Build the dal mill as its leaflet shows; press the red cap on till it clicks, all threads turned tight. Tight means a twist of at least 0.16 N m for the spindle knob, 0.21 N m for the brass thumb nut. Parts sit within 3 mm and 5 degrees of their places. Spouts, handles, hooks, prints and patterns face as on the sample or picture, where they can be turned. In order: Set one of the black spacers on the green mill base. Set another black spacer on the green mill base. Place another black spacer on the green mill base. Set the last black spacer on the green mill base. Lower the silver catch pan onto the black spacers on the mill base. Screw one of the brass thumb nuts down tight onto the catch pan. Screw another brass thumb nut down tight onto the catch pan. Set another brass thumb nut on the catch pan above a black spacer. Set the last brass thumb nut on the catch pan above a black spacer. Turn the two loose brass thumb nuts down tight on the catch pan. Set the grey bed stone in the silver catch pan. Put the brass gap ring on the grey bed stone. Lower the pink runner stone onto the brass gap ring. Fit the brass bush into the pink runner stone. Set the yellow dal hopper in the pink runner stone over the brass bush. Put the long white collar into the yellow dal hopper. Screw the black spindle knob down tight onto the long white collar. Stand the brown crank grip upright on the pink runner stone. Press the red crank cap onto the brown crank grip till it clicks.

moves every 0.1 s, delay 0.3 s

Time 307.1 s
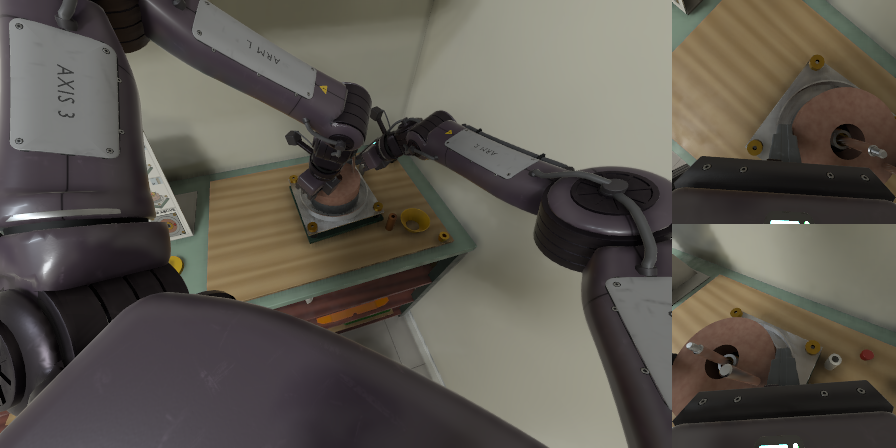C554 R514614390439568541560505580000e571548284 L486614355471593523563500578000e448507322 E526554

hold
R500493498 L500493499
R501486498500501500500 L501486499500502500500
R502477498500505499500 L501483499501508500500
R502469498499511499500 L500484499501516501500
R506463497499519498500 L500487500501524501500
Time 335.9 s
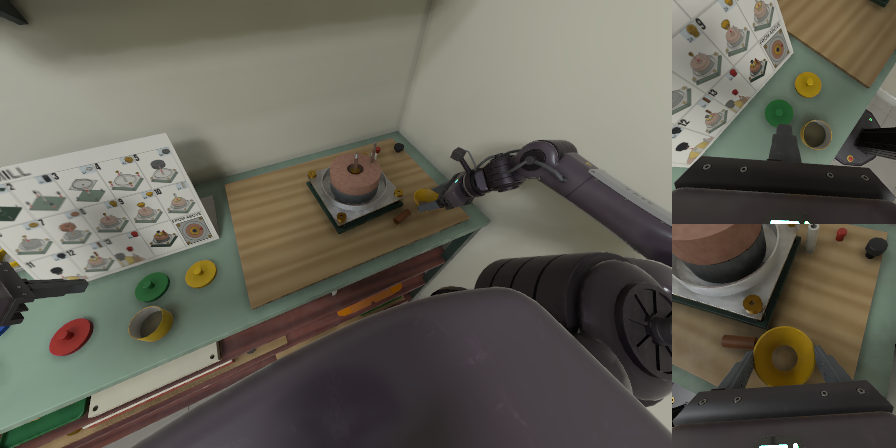C554 R572626367457582538566500575083e623565269 L378607292527587542584500445000e377543190 E473554

R481451505500510500500e501479519
R478452505500510500500e500474523
R476454506500511500500e497474529
R471459508500513500500e492477538
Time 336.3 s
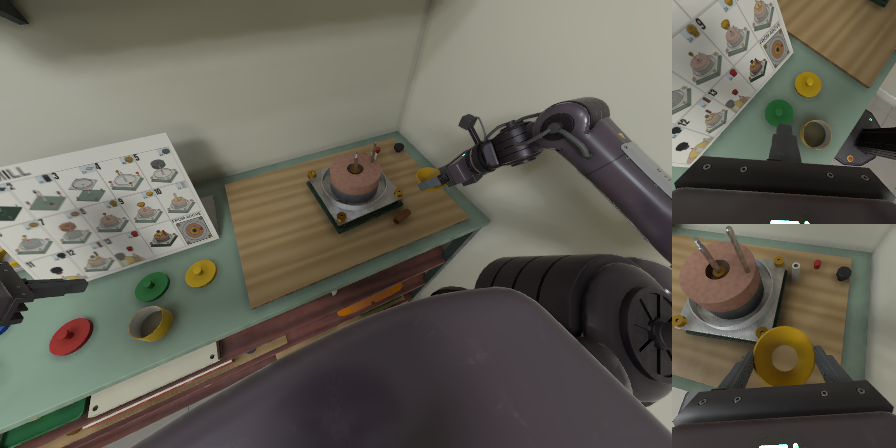C554 R567605369464582545578500563083e623561274 L378607292527587542584500445000e377543190 E473554

R465466509500514500500
R460477510500513501500
R457489510500513501500
R454498511500513500500e469479547
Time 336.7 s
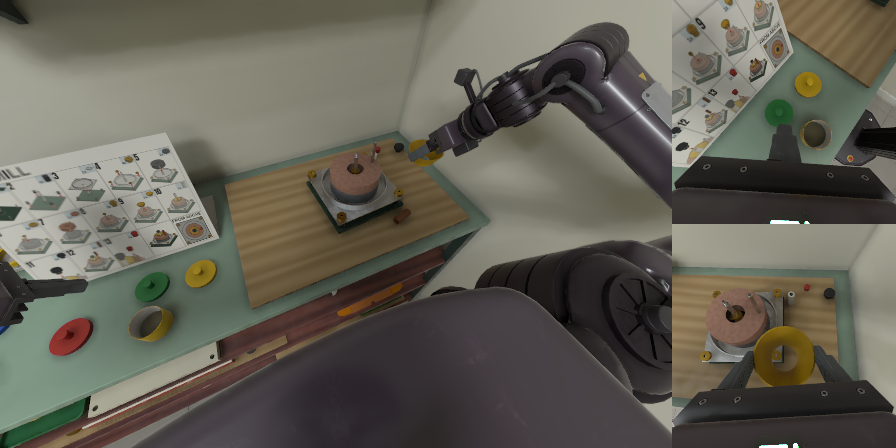C554 R557587372472582550587500550083e621553284 L378607292527587542584500445000e377543190 E473554

R453503511500512500500e464472545
R453508511500512500500e461469540
R455514510500512500500e455468536
R467521507501511500500e463474525
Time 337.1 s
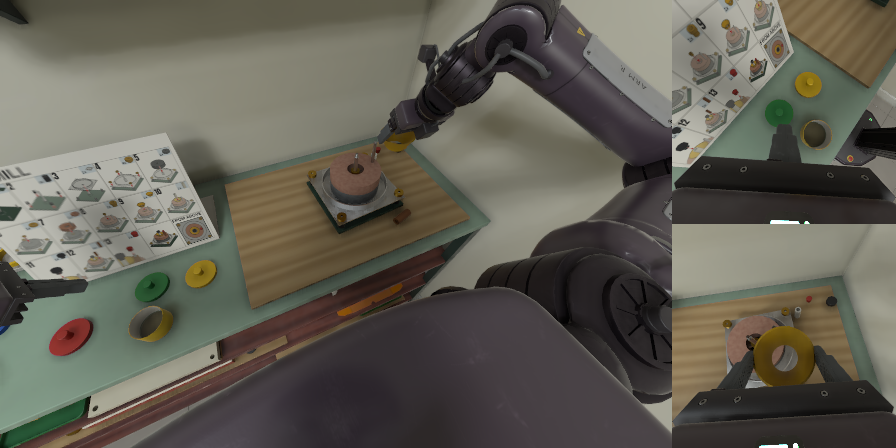C554 R535582378483582555596500529083e607542310 L378608292527587542584500445000e377544190 E473554

R483528503501509501500e475484514
R495532500500506501500e485496509
R500532499e494506506
R502527499e498509504
